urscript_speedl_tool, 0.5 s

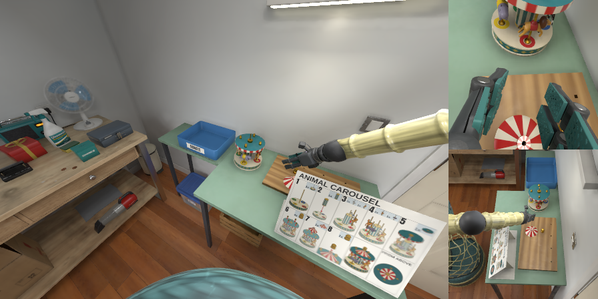R 346 537 576, -39 75 53, 80 -1 60, 48. Camera 712, 0 62 78, 100 0 0

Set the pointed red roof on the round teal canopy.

speedl(in_tool([-0.156, 0.069, -0.013, 0.17, 0.05, -0.20]), a=5)
rq_move(145)
